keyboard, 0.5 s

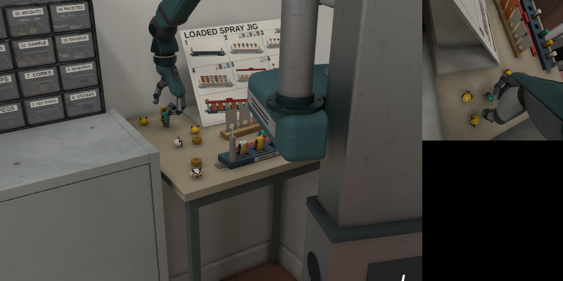R -158 481 1302, -53 80 28, 71 60 -37, 26, tips 15 29 124, 23 69 100, 4 71 105. Base. Camera 551, -1 42 91, 100 2 0

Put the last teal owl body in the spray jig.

> a1 f30 w1 e2
